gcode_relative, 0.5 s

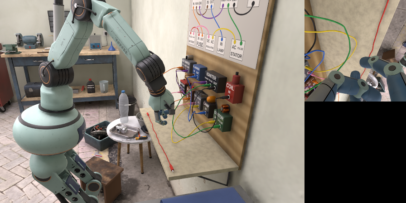R 465 -261 162, 31 33 -89, -94 25 -23, 26, tips 0 28 102, 15 9 147, -15 9 146. Base. Camera 329 -1035 547, 9 92 -37, 100 -9 1

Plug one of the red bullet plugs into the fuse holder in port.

G91 G1 X-31.5 Y75.7 Z-28.5 A0.8 B-1.6 C15.1 S25.3
